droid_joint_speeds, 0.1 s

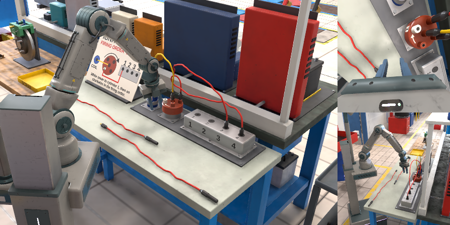R joints 38 28 -4 111 3 31 -69, 450 -334 124, 14 -12 -98, 42 -89 17, 33. Torso joints 532. Base. Camera -1117 -478 983, 87 5 -49, 6 -100 1

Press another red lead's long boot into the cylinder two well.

[-0.88, 0.10, -0.59, 0.17, -0.93, 0.30, 0.65, 0.70, 0.000, 0.000, 0.000, 0.00]
